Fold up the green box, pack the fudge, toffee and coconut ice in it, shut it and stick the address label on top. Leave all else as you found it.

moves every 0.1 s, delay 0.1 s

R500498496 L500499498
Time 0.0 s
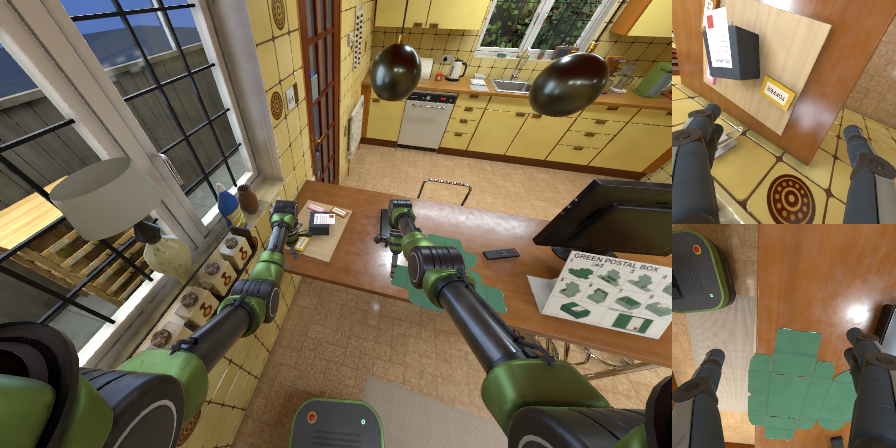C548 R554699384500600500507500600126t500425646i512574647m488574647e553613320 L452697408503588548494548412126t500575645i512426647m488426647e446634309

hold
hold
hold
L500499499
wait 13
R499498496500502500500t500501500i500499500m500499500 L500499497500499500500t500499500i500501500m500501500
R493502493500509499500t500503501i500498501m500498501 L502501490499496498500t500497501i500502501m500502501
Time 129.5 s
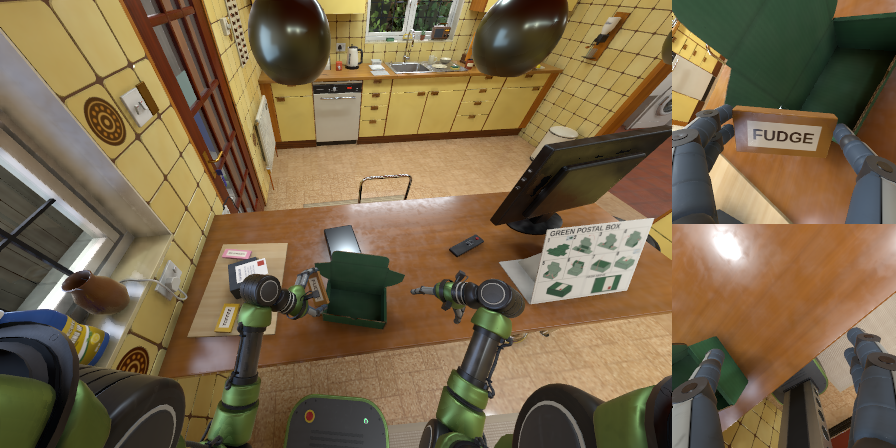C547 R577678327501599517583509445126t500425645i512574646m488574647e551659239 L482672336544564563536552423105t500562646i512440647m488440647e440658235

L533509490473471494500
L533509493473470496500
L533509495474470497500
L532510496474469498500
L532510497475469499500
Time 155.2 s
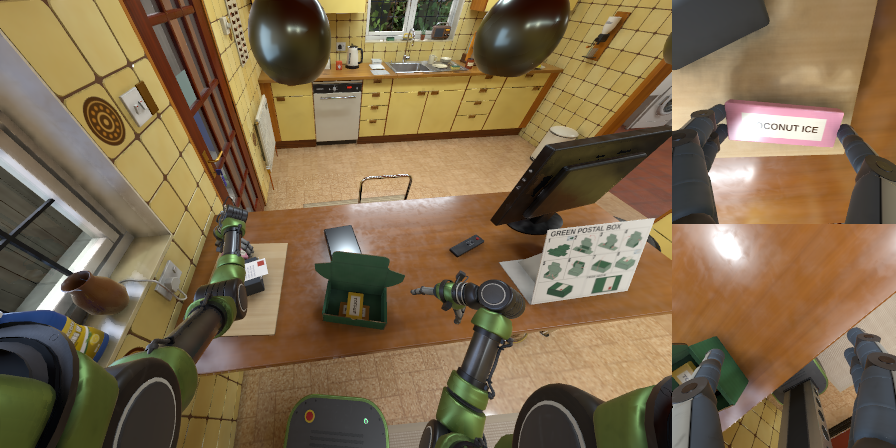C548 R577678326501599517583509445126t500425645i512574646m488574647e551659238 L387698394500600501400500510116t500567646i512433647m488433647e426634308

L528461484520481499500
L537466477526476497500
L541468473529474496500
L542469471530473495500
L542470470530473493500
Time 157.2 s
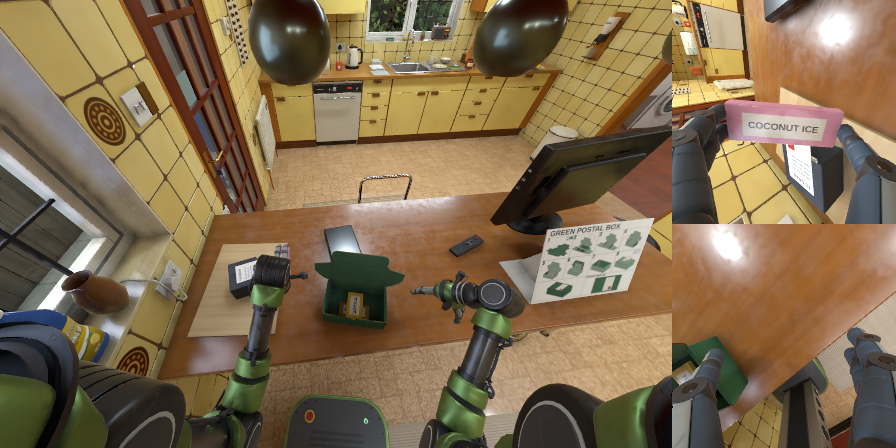C547 R577678327501599517583509445126t500425645i512574646m488574647e551659239 L452669357487560579506580440116t500567646i512433647m488433647e441659248

L548508471491473471500
L549509472488472472500
L551510473486472473500
L553510474484472474500
L555510475482472476500
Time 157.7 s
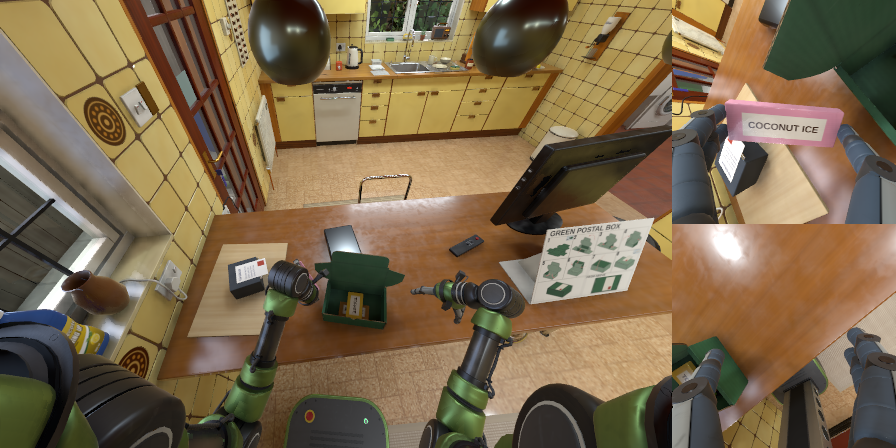C547 R577678327501599517583509445126t500425645i512574646m488574647e551659239 L471673345486575565559559444116t500567646i512433647m488433647e441659246

L558511478481472477500
L561512481480472478500
L563513484478473479500
L562514486478473480500
L556512488480477483500
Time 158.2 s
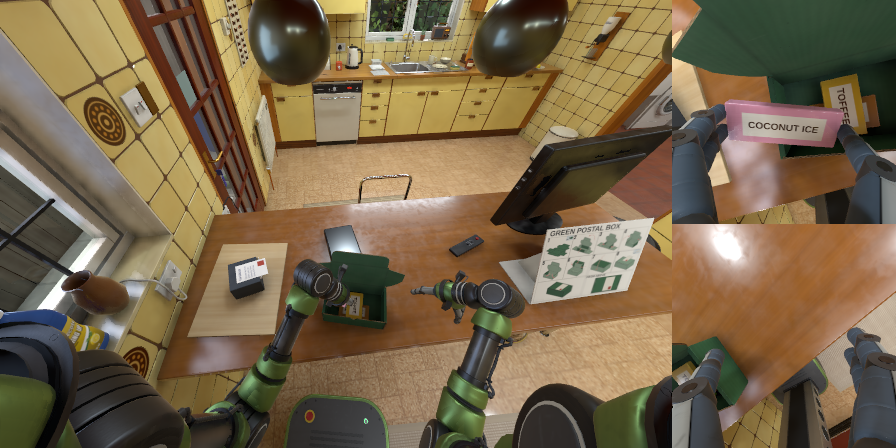C548 R577678327501599517583509445126t500425645i512574646m488574647e551659239 L495678336492592538590523464116t500567646i512433647m488433647e445659253

L546509490483481486500
L530505494488488491500
L515502497
hold
hold
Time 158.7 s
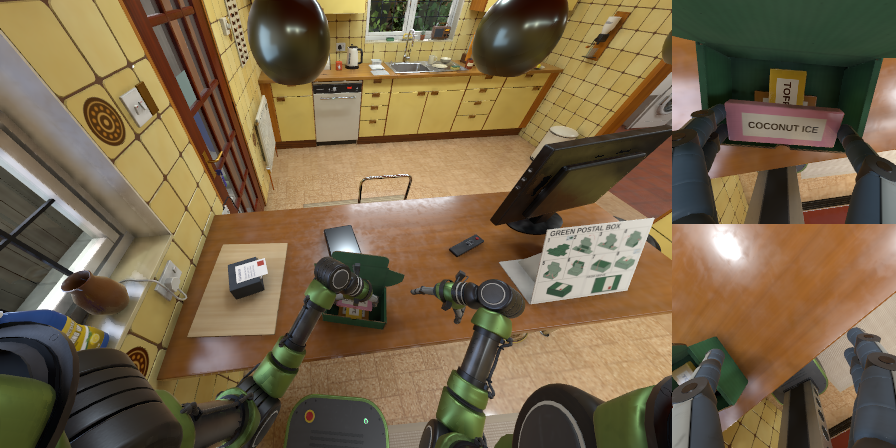C548 R577678326501599517583509445126t500425645i512574646m488574647e551659239 L512682331502599515599501485116t500567646i512433647m488433647e449658259

hold
hold
hold
L499499500
L498499500
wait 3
